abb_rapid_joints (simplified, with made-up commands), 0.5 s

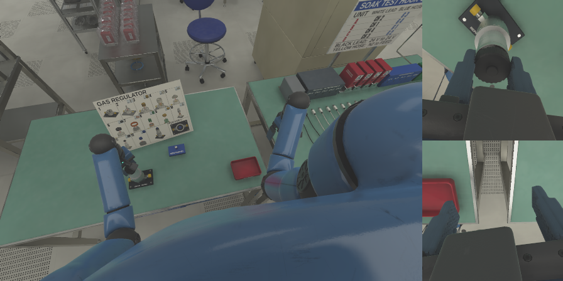R joints 43 11 100 0 -111 -43, 385 -495 177, 0 0 -100, 0 -100 0, 94. L joints -3 10 98 0 -107 31, 491 196 157, 0 0 -100, 47 -88 0, 42. Torso joints 828. Base. Camera 91 -25 916, 45 -19 -87, -39 -92 0
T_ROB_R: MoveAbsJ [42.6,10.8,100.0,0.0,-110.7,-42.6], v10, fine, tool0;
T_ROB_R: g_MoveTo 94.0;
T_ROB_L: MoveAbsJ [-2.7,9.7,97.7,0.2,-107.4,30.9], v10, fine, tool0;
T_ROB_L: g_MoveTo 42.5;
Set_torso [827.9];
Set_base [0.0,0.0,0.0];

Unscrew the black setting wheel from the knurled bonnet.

T_ROB_R: MoveAbsJ [42.6,10.8,99.8,0.0,-110.7,-42.6], v10, fine, tool0;
T_ROB_L: MoveAbsJ [-3.0,9.9,97.7,-0.2,-107.8,89.5], v10, fine, tool0;
T_ROB_L: g_MoveTo 32.6;
